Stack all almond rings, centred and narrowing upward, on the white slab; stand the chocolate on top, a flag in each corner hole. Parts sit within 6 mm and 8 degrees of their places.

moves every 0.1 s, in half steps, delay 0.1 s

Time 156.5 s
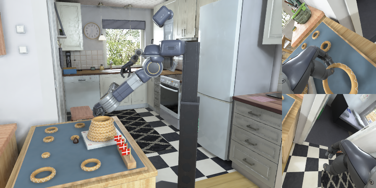C513 R472563697499600500400499508023t515528624i524566625m506565625r490540566l478539560e571540699 L431619592500600500598500521008t515467624i524444625m506444624r490458556l478458551e462572518

hold
hold
hold
L502490490500502500500
L505478480500506502500
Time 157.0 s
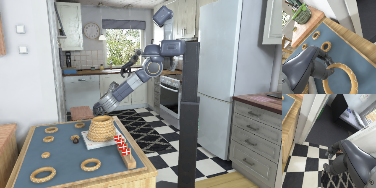C513 R472563697499600500400499508023t515528624i524566625m506565625r490540566l478539560e571540699 L431619592500600500598500521008t515467624i524444625m506444624r490458556l478458551e461572518

L505462464500512502500
L506446452500516500500
L506432440500520498500e503472430
L507426434500522498500e507468420
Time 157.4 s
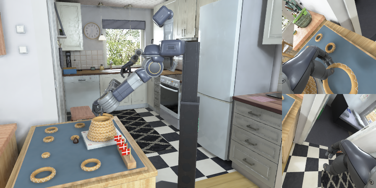C513 R472563697499600500400499508023t515528624i524566625m506565625r490540566l478539559e571540699 L432611585500600500599500513008t515467624i524444625m506444624r490458556l478458551e462570510

L507424432500524500500e515468419
L507426430500524500500e521464419
L507430426500526500500e533464415
L507440422500528500500e551470412
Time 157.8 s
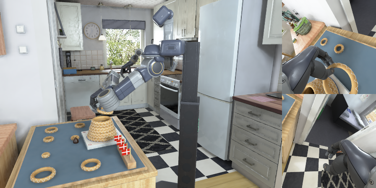C513 R472563697499600500400499508023t515528624i524566625m506565625r490540566l478539560e571540699 L433596572500600500600500497008t515467624i524444625m506444624r490458556l478458551e465562492

L509464414500530500500e580482407
L510492408500532498500e606492408
L509510412500530498500e613500424
L507516422500526500500e606500444
